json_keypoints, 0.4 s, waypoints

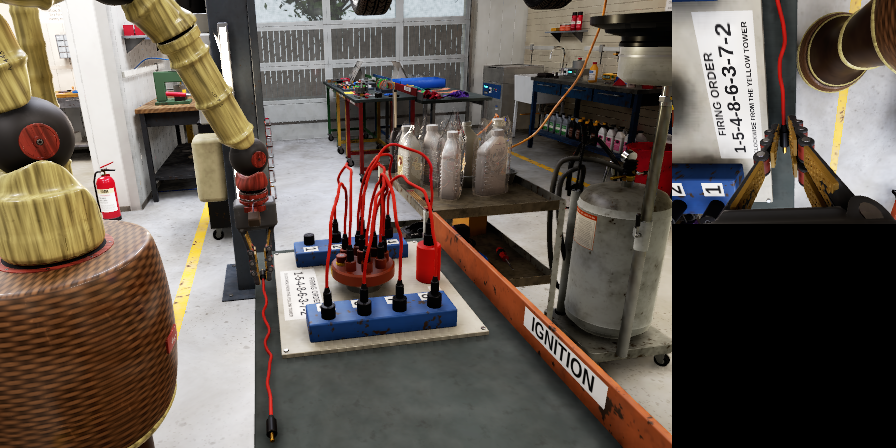R 343 269 46, 1 4 -100, -99 -12 -2, 13. Base. Camera 479 -814 548, 3 94 -34, 100 -5 -4
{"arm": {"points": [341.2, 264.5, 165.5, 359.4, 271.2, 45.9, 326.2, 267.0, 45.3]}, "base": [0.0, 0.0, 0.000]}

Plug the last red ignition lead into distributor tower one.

{"arm": {"points": [344.9, 262.1, 228.1, 393.2, 249.3, 118.5, 375.4, 240.8, 113.6]}, "base": [-0.1, 0.1, 0.000]}
